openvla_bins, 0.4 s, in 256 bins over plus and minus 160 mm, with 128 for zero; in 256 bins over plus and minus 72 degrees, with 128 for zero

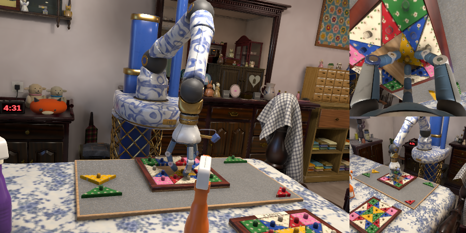R 26 166 950, -10 98 19, -67 7 -74, 34, tips 0 -25 146, 21 12 146, -21 12 146. Base. Camera 388, 10 -98 -20

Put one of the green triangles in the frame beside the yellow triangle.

129 120 126 128 128 128 63 128 128 128 128 128 128 128 128 128 128 128 128
